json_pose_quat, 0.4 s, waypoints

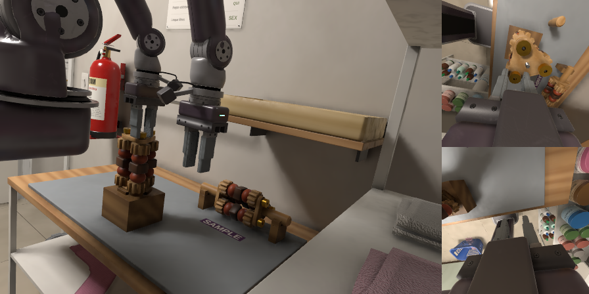R 332 -232 252, 0 0 -100, 0 -100 0, 31. L 366 -3 270, 0 0 -100, 100 5 0, 31. Base. Camera -109 -621 405, 78 59 -19, 62 -77 14
{"right": {"position": [0.332, -0.232, 0.252], "rotation": [0.002, -1.000, 0.001, -0.002], "gripper": 0.031}, "left": {"position": [0.366, -0.003, 0.270], "rotation": [0.001, -0.691, -0.723, -0.001], "gripper": 0.031}, "base": [0.000, 0.000, 0.000]}

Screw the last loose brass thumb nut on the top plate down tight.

{"right": {"position": [0.332, -0.233, 0.252]}, "left": {"position": [0.365, -0.003, 0.269], "rotation": [0.002, -0.793, -0.609, -0.001], "gripper": 0.020}}
